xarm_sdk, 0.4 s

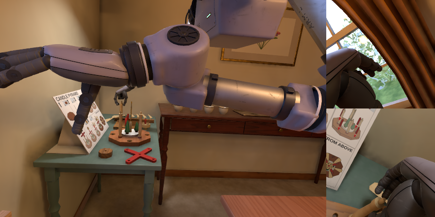R 455 -669 160, 0 0 -100, 97 -23 0, 32, tips 15 23 124, 23 71 125, 5 70 125, -11 40 66, -27 38 59. L 388 334 342, 61 -1 -79, -77 -26 -59, 96, tips 15 12 123, 26 -105 124, 5 -106 125, -16 -106 122, -40 -102 103. Base. Camera 225 601 406, -6 -98 -20, -100 4 7
right.set_servo_cartesian([455.0, -669.2, 159.9, 179.8, -0.3, 76.8])
right.set_gripper_position(284)
right.move_thumb(14.6, 23.3, 124.2)
right.move_index(22.6, 70.7, 125.0)
right.move_middle(5.0, 70.1, 125.0)
right.move_ring(-11.3, 39.9, 66.4)
right.move_little(-27.1, 38.0, 59.1)
left.set_servo_cartesian([388.3, 333.7, 342.0, -143.6, -9.6, -78.3])
left.set_gripper_position(850)
left.move_thumb(15.0, 12.0, 123.1)
left.move_index(25.9, -105.4, 124.4)
left.move_middle(5.0, -106.2, 125.3)
left.move_ring(-16.1, -106.3, 121.7)
left.move_little(-39.7, -102.0, 103.2)
base.move(0.0, 0.0, 0.0)

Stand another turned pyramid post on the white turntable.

right.set_servo_cartesian([454.8, -669.4, 159.3, 179.8, -0.1, 76.7])
right.set_gripper_position(231)
right.move_thumb(14.6, 27.3, 124.2)
right.move_index(22.6, 67.7, 125.0)
right.move_middle(5.0, 66.6, 125.0)
right.move_ring(-11.5, 39.9, 65.6)
right.move_little(-27.4, 37.9, 59.1)
left.set_servo_cartesian([388.3, 333.4, 341.9, -143.6, -9.7, -78.3])
